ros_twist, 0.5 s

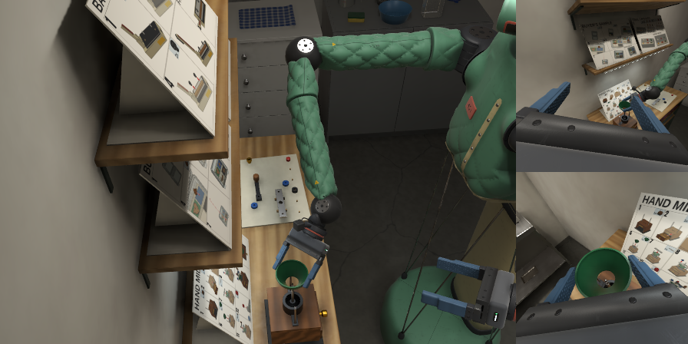R 750 307 282, 57 60 -56, 73 -69 0, 91. L 528 609 684, 82 -55 -16, -57 -74 -35, 110. Base. Camera 863 1073 1495, -4 -70 -72, -99 10 -5

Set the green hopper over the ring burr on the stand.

right_twist: {linear: {x: 0.000, y: 0.002, z: -0.111}, angular: {x: 0.00, y: 0.00, z: 0.00}}
right_gripper: {position: 0.082}
left_twist: {linear: {x: 0.001, y: 0.002, z: -0.001}, angular: {x: 0.00, y: 0.00, z: 0.00}}
left_gripper: {position: 0.110}
cmd_vel: {linear: {x: 0.000, y: 0.000}, angular: {z: 0.000}}
